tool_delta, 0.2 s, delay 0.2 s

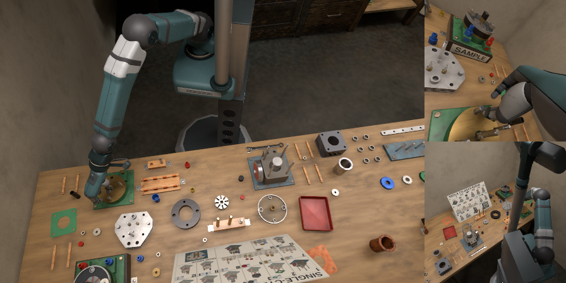R -407 915 290, -3 100 -4, -52 -5 -85, 13, tips 15 27 125, 15 66 125, 6 43 74. Base. Camera 1014, -1 87 49, 100 1 0

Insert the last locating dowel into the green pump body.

R500494500500500500499t500501500i500499500m500500499 B500500500
